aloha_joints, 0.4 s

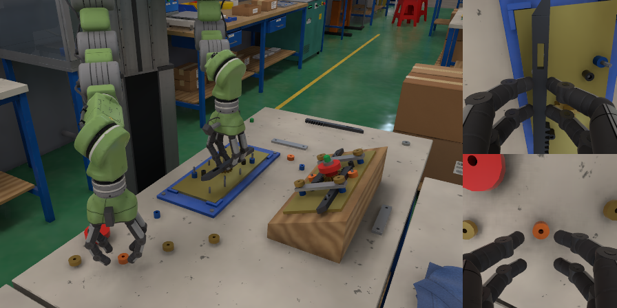R joints 24 29 36 29 142 115 60, 589 -425 40, -1 0 -100, 54 84 0, 33, tips 18 -25 147, 18 24 147, -18 24 147, -18 -24 147. L joints -32 1 67 36 47 -131 93, 486 -56 83, 0 1 -100, -97 -23 0, 11, tips 18 13 146, 18 -14 146, -18 -13 146, -18 13 146. Torso joints 709. Base. Camera 1236 -671 598, -68 57 -45, 64 77 0
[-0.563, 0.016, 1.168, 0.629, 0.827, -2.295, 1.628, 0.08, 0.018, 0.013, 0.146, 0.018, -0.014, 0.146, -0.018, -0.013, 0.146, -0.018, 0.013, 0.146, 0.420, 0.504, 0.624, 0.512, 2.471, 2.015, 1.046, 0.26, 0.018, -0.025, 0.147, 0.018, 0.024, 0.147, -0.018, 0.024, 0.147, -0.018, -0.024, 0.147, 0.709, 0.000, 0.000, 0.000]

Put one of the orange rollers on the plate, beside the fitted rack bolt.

[-0.608, 0.072, 1.115, 0.590, 0.788, -2.221, 1.699, 0.00, 0.018, 0.002, 0.142, 0.018, 0.002, 0.139, -0.018, 0.005, 0.138, -0.018, -0.005, 0.139, 0.419, 0.493, 0.630, 0.520, 2.470, 2.015, 1.048, 0.26, 0.018, -0.024, 0.147, 0.018, 0.025, 0.147, -0.018, 0.024, 0.147, -0.018, -0.024, 0.146, 0.709, 0.000, 0.000, 0.000]
